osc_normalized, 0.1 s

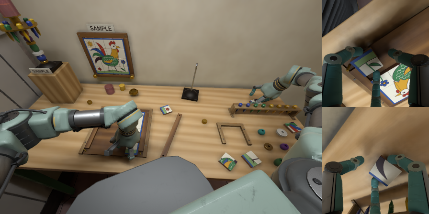R 427 -771 22, 36 -2 -93, -93 4 -36, 59, tips 0 -36 147, 34 18 147, -34 18 146. L 393 12 29, 9 16 -98, 42 89 19, 61, tips 0 38 146, 36 -17 146, -35 -17 146. Base. Head -21 47. Camera 99 -31 570, 63 -24 -73, -36 -93 0

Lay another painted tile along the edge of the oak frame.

[0.002, 0.001, 0.018, 0.000, 0.000, 0.000, 0.34, 0.000, 0.029, -0.006, -0.034, -0.016, -0.012, 0.033, -0.016, -0.012, 0.002, 0.012, 0.009, -0.032, -0.061, 0.000, -0.10, 0.000, 0.000, 0.000, 0.005, -0.022, 0.002, -0.003, -0.010, 0.002, 0.000, 0.000, 0.000, 0.000, 0.000]
